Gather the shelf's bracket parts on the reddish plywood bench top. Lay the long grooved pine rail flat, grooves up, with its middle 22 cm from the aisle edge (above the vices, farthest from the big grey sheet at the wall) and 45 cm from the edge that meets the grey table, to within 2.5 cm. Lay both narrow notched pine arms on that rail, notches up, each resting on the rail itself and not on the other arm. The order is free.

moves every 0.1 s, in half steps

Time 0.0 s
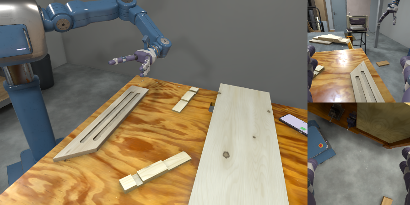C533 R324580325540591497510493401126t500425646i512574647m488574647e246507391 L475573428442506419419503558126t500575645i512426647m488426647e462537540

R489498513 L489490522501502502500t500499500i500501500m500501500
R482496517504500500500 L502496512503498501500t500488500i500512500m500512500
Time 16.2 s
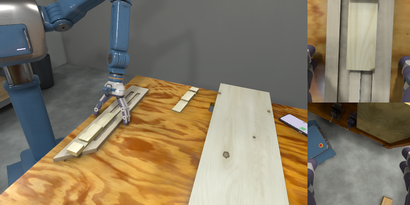C533 R323580326540592499510494401126t500425646i512574647m488574647e246507391 L458627425487592464407501537126t500575646i512426647m488426646e458503492

Lt500495500i500506500m500506500
Lt500488500i500512500m500512500
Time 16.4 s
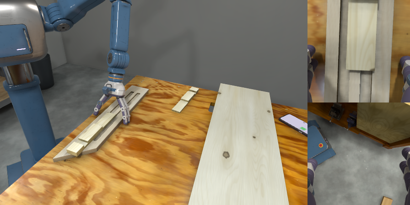C533 R323580326540592499510494401126t500425646i512574647m488574647e246507391 L458627425487592464407501537126t500574646i512427647m488428647e458503492

L498492526i500512500m500512500
Lt500491499i500511499m500511499
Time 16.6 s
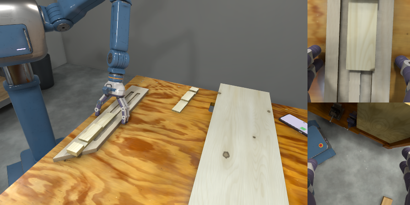C533 R323580326540592499510494401126t500425646i512574647m488574647e246507391 L458627425487592464407501537111t500565646i512437647m488437647e458503492

Lt500493500i500511500m500511500
Lt500494500i500511500m500512500
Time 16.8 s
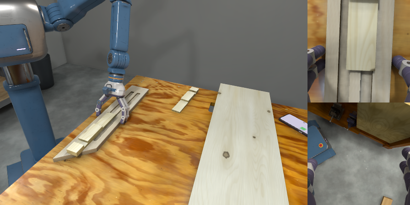C533 R323580326540592499510494401126t500425646i512574647m488574647e246507391 L458627425487592464407501537101t500561646i512442647m488443646e458503492

Lt500494500i500501500m500501500
Lt500499500i500501500m500501500
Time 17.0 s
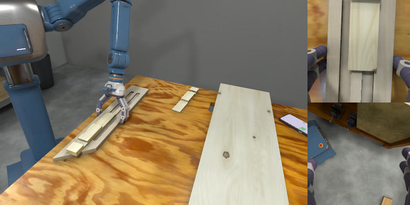C533 R323580326540592499510494401126t500425646i512574647m488574647e246507391 L458627425487592464407502537097t500559646i512445647m488445646e458503492

Lt500494502i500508501m500509501
Lt500483502i500518501m500518501
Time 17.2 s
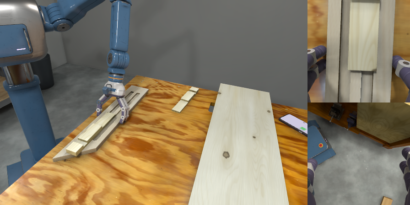C533 R323580326540592499510494401126t500425646i512574647m488574647e246507391 L458627425487593464407501537098t500559646i512444646m488444646e458503492

L497490527t500474501i500524500m500524500
L497482527i500522500m500522500
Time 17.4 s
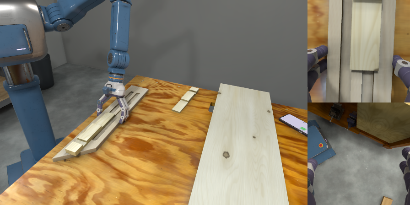C533 R323580326540592499510494401126t500425646i512574647m488574647e246507391 L458627425487593464407501537095t500558647i512446647m488447647e458503492

L497472527t500471499i500524499m500525499
L503462519t500470498
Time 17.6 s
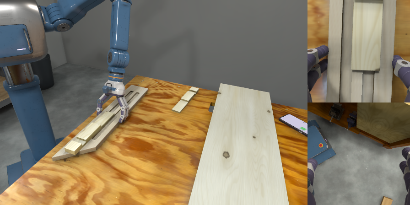C533 R323580326540592499510494401126t500425646i512574647m488574647e246507391 L458626425487593464407501537094t500559647i512447647m488448647e458502494

L514458508
L534460488501498497500t500471499
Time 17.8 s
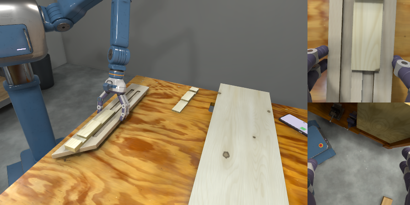C533 R323579326540592499510494401126t500425646i512574647m488574647e246507391 L459622424487593464407501537094t500558646i512447647m488447647e456501494

L552468465500498496500
L559480449
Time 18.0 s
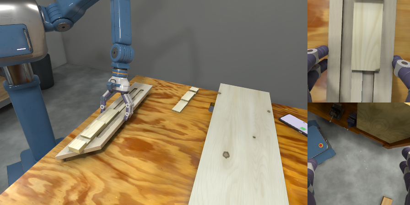C533 R323579326540592499510494401126t500425646i512574647m488574647e246507391 L465619419489593464407503537094t500558646i512447647m488448647e454499490

L563490440
L558496443
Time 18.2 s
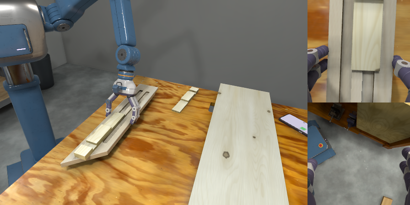C533 R323580326540592499510494401126t500425646i512574647m488574647e246507391 L470619414489593464407503537094t500558646i512447647m488448647e453500481

L549502453
L535508467
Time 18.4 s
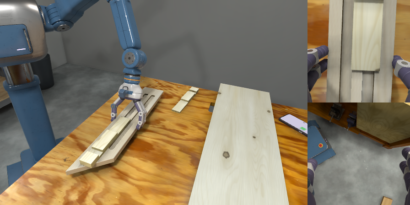C533 R323580325540592499510494401126t500425646i512574647m488574647e246507391 L478620405489593464407503537094t500558646i512447647m488448647e452503475

L523512480
L511506496
